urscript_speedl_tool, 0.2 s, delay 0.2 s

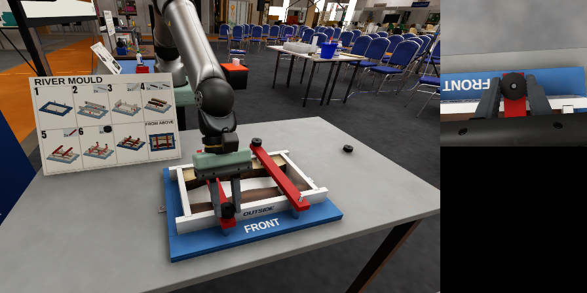R 24 336 295, 14 89 -43, -95 0 -30, 31. Base. Camera 437, 1 53 85, 100 -3 0

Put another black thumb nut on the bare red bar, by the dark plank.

speedl(in_tool([-0.001, -0.006, 0.000, -0.82, 0.03, 1.62]), a=5)
rq_move(206)
set_base([0.000, 0.000, 0.00])
